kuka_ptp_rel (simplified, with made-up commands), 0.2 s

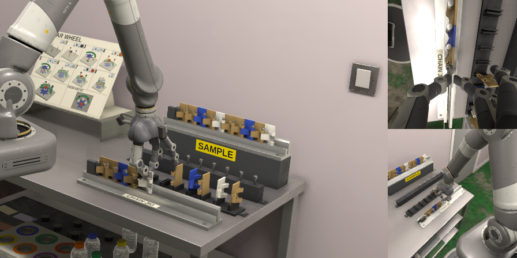R joints 7 27 6 128 -6 19 -19, 509 -2 100, 14 4 -99, 96 22 14, 0, tips 0 -11 175, 30 94 176, 0 9 178, -30 94 176. Torso joints 864. Base. Camera -623 -1369 775, 66 69 -29, 74 -67 8

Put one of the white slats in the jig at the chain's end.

PTP_REL {A1 -0.45, A2 0.40, A3 -0.16, A4 0.13, A5 0.12, A6 -0.62, A7 0.48}
